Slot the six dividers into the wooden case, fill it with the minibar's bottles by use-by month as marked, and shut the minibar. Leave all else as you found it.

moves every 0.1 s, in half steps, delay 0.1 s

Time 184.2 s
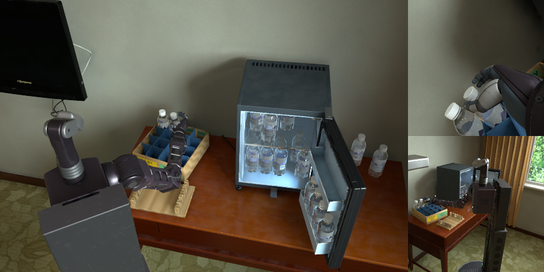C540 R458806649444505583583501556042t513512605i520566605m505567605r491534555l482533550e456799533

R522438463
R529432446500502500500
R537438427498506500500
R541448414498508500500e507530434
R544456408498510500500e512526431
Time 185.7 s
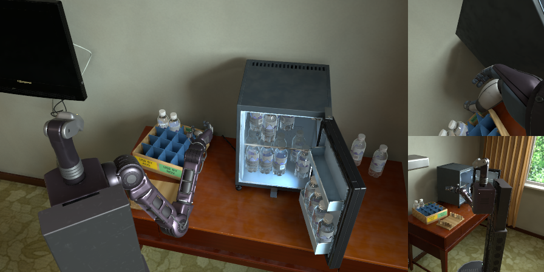C540 R491774587462512592593501538042t513512605i520566605m505567605r491534555l482533550e466807483

R546470408498508500500
R546470408498508500500
R551470411498508498500
R559470417498508498500
R569468426498510498500e527450434
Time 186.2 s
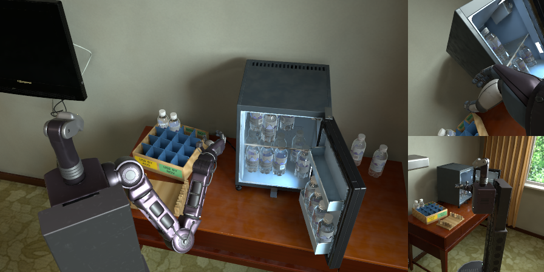C540 R506766561470515594595501530042t513512605i520566605m505567605r491534555l482533550e471799463

R577466438498510500500
R585466453498510500500
R591468467498510498500
R595468477498510498500
R598468482498510498500
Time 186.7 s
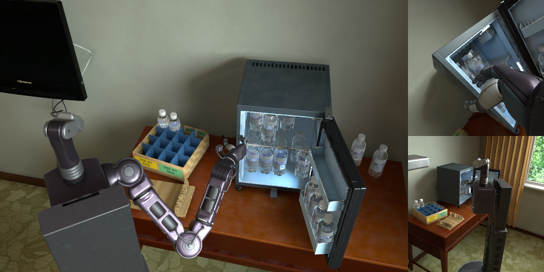C540 R527759550477516596597501523042t513512605i520566605m505567605r491534555l482533550e481786455

R598468482498510498500e542472529
R594470483498510500500e538478537
R581474487498510500500e534480536
R564480493498508500500e528488537
R537488494498506498500e517498531
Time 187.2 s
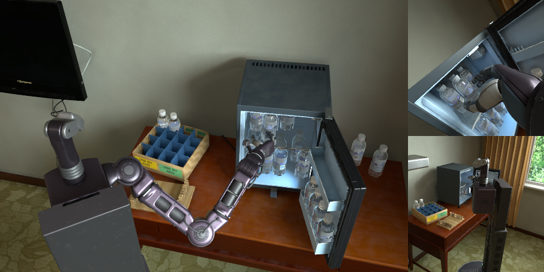C540 R553751545485518597599500515042t513512605i520566605m505567605r491534555l482533550e491779463

R514494498e507502517
hold
hold
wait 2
R495500503
R495500505
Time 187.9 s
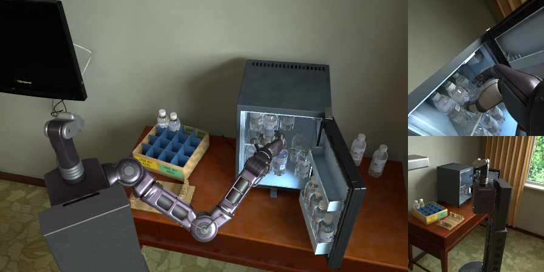C540 R555750545487519597599500514042t513512605i520566605m505567605r491534555l482533550e492779465

R495500505
hold
hold
R503500521
R507500544502500500500
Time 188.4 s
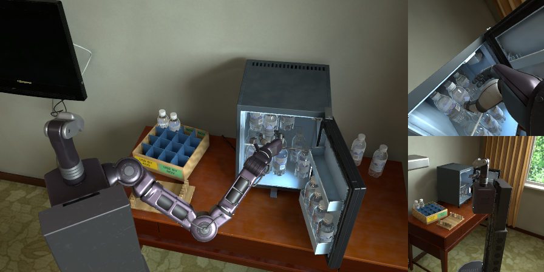C540 R555750546487519597599500513042t513512605i520566605m505567605r491534555l482533550e492779466

R512500563
R514500571502502500500
R514498573
R514498573502502500500
R514498571502502500500
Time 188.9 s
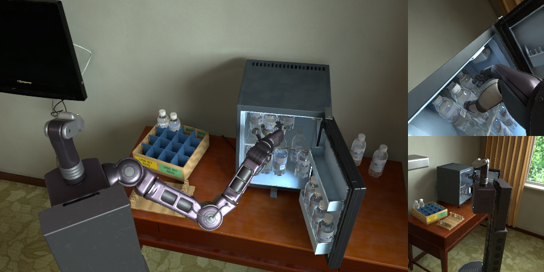C540 R560751564487517598599500513042t513512605i520566605m505567605r491534555l482533550e497777479

R514498571502502500500
R508498562
R502498551
R497498542
R494498535
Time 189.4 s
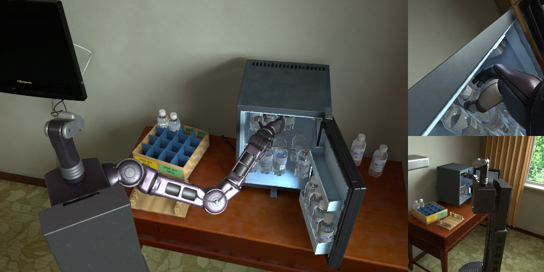C540 R562751578488516598599500513042t513512605i520566605m505567605r491534555l482533550e500773491

R494500521
hold
hold
hold
hold
Rt500505500i500495500m500495500
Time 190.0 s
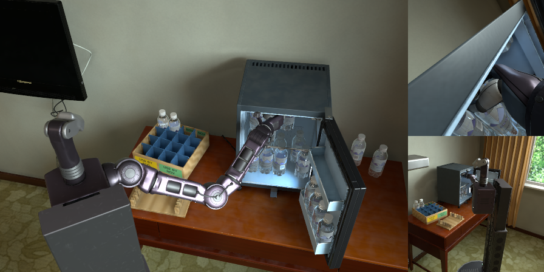C540 R562751582488516598599500512042t513512605i520566605m505567605r491534555l482533550e500773492

hold
R496498501t500505500i500495500m500495500
Rt500505500i500495500m500495500
Rt500505500i500495500m500495500
Rt500500499i500494500m500495500
